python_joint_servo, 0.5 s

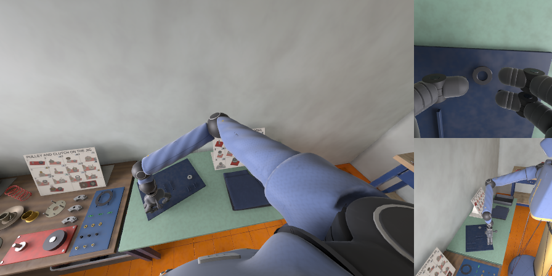R joints 72 3 -112 94 -68 -20 76, 550 162 814, 0 0 -100, -26 96 0, 32, tips 0 -28 159, 15 27 161, -15 26 160. Torso joints 914. Base. Camera 137 -26 1734, 69 -21 -69, -29 -96 0
arm.servo_j([1.258, 0.053, -1.961, 1.643, -1.190, -0.343, 1.320])
arm.gripper.move(0.032)
arm.move_thumb(0.000, -0.028, 0.159)
arm.move_index(0.015, 0.027, 0.161)
arm.move_middle(-0.015, 0.026, 0.160)
torso.move(0.914)
base.move(0.000, 0.000, 0.000)

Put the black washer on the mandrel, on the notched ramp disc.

arm.servo_j([1.225, 0.047, -1.979, 1.599, -1.162, -0.364, 1.284])
